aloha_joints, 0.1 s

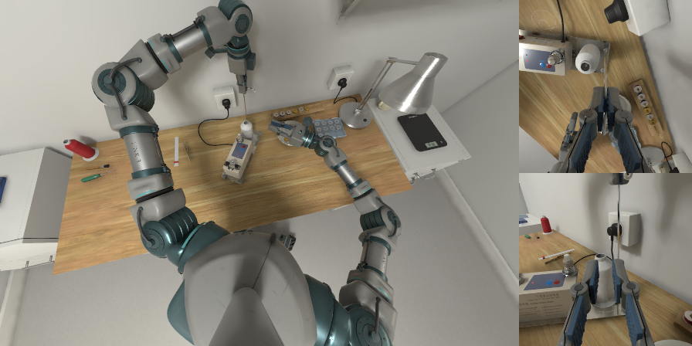R joints 73 17 -73 82 -32 32 -83, 545 172 921, -2 100 1, 100 2 0, 16. L joints 134 44 -113 79 113 -97 -46, 568 314 1025, 0 1 -100, 98 21 0, 3. Torso joints 228. Base. Camera 140 28 1502, 32 16 -93, 45 -89 0
[2.338, 0.764, -1.970, 1.376, 1.970, -1.692, -0.805, 0.03, 1.267, 0.301, -1.266, 1.423, -0.557, 0.558, -1.451, 0.17, 0.228, 0.000, 0.000, 0.000]

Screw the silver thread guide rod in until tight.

[2.340, 0.767, -1.970, 1.381, 1.972, -1.692, -0.794, 0.38, 1.266, 0.300, -1.266, 1.423, -0.557, 0.559, -1.452, 0.17, 0.228, 0.000, 0.000, 0.000]
